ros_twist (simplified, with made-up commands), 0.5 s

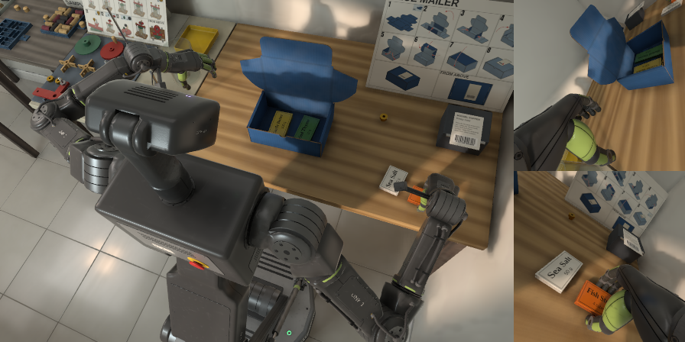R 355 -473 895, 4 7 -100, 99 -13 3, 54, tips 15 11 124, 21 80 125, 4 81 125, -13 81 121, -27 76 109. L 476 262 1034, 23 1 -97, -68 72 -16, 76, tips 15 -1 124, 22 -92 125, 4 -93 125, -12 -93 122, -26 -91 109. Base. Camera -160 -318 1866, 40 29 -87, 37 -92 -14

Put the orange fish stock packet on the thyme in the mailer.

right_twist: {linear: {x: 0.000, y: 0.000, z: 0.007}, angular: {x: 0.00, y: 0.00, z: 0.00}}
right_gripper: {position: 0.033}
right_thumb: {thumb_x: 0.000, thumb_y: 0.000, thumb_z: 0.000}
right_index: {index_x: 0.002, index_y: -0.003, index_z: 0.000}
right_middle: {middle_x: -0.002, middle_y: -0.005, middle_z: 0.000}
right_ring: {ring_x: 0.000, ring_y: -0.017, ring_z: 0.000}
right_little: {little_x: 0.000, little_y: -0.007, little_z: 0.000}
left_twist: {linear: {x: 0.000, y: 0.000, z: 0.000}, angular: {x: 0.00, y: 0.00, z: 0.00}}
left_gripper: {position: 0.076}
left_thumb: {thumb_x: 0.000, thumb_y: 0.000, thumb_z: 0.000}
left_index: {index_x: 0.000, index_y: 0.000, index_z: 0.000}
left_middle: {middle_x: 0.000, middle_y: 0.000, middle_z: 0.000}
left_ring: {ring_x: 0.000, ring_y: 0.000, ring_z: 0.000}
left_little: {little_x: 0.000, little_y: 0.000, little_z: 0.000}
cmd_vel: {linear: {x: 0.000, y: 0.000}, angular: {z: 0.000}}
